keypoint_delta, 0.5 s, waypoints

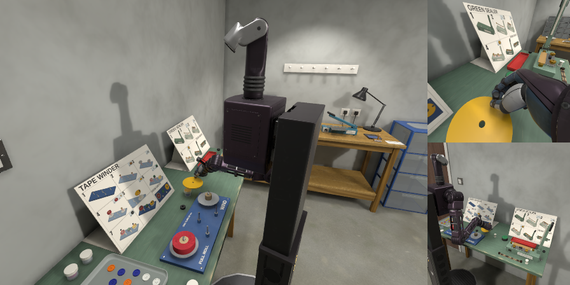R -91 592 975, -61 79 5, 7 0 100, 8, tips 13 29 104, 20 48 106, 5 50 105, -9 35 47, -18 35 43. Base. Camera 686, 0 38 93, 100 -1 0

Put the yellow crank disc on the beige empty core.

R504499500500498507499499492t502518493i498491496m499491496r500500500l501499501 B467479443
